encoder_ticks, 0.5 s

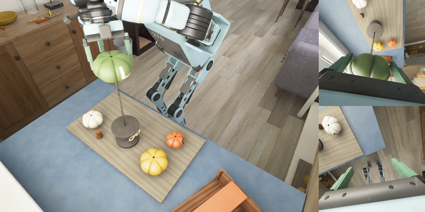R joints 149 23 -94 93 -65 95 -109, 491 -72 267, 0 0 -100, 0 -100 0, 110. L joints 157 26 -98 70 -88 114 -76, 594 260 381, 17 37 -92, -92 39 -1, 107. Torso joints 325. Base. Camera 851 772 759, -46 -51 -73, -74 67 -1
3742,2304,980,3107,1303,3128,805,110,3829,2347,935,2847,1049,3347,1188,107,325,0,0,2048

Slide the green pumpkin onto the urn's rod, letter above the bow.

3742,2304,980,3107,1303,3128,806,110,3829,2351,931,2839,1042,3347,1184,98,325,0,0,2048
